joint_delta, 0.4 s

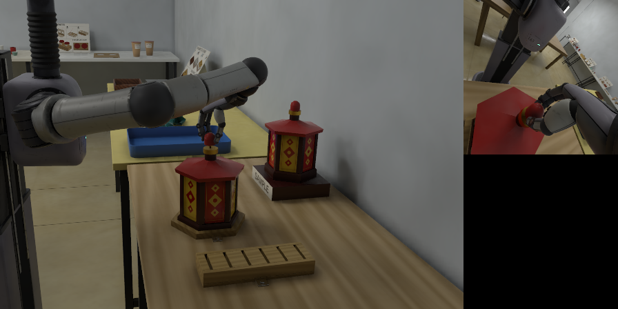R joints 106 33 85 76 -40 -103 -88, 447 -65 237, -7 -6 -100, -76 65 1, 22, tips 13 21 104, 17 56 105, 3 55 104, -10 50 102. Torso joints 731. Base. Camera 343 -1185 564, 13 94 -31, 99 -13 4

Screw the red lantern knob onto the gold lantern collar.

R503498499497502497501485t501512497i500492498m500498500r500500500 B500500500
